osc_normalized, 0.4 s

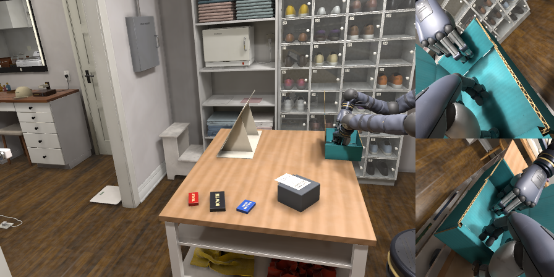R 556 -126 884, 24 -6 -97, 2 100 -5, 33, tips 16 24 123, 24 73 125, 6 71 124, -10 40 63, -22 40 58. L 569 41 858, 14 -2 -99, -2 100 -2, 49, tips 14 -16 124, 23 -82 125, 7 -76 125, -10 -41 60, -21 -40 55. Base. Camera 726 1599 1523, 31 -88 -36, -95 -30 -7

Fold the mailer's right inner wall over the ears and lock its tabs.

[-0.008, -0.021, -0.018, -0.056, -0.166, 0.017, 0.50, 0.001, 0.013, 0.000, 0.000, -0.013, -0.001, 0.000, -0.018, -0.001, 0.000, 0.000, 0.000, 0.000, 0.000, 0.000, 0.000, 0.000, 0.000, 0.000, 0.000, 0.000, 0.30, 0.000, 0.001, -0.001, 0.000, 0.000, 0.000, 0.000, 0.000, 0.000, 0.001, 0.001, 0.007, 0.000, 0.000, 0.000, 0.000, 0.000, 0.000]
